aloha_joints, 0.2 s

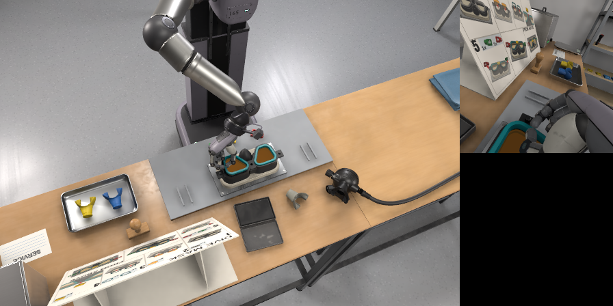R joints 110 33 50 94 63 81 -11, 592 -207 81, 52 1 -85, -3 -100 -4, 0, tips 15 29 90, 16 44 92, 6 37 53, -8 36 47. Torso joints 825. Base. Camera 1108 -427 1163, -45 20 -87, 32 94 5
[1.917, 0.582, 0.867, 1.647, 1.096, 1.410, -0.191, 0.00, 0.015, 0.029, 0.090, 0.016, 0.044, 0.092, 0.006, 0.037, 0.053, -0.008, 0.036, 0.047, 0.825, 0.000, 0.000, 0.000]

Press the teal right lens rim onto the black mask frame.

[1.911, 0.579, 0.866, 1.645, 1.093, 1.407, -0.184, 0.00, 0.016, 0.029, 0.090, 0.016, 0.043, 0.092, 0.006, 0.037, 0.054, -0.008, 0.036, 0.047, 0.825, 0.000, 0.000, 0.000]
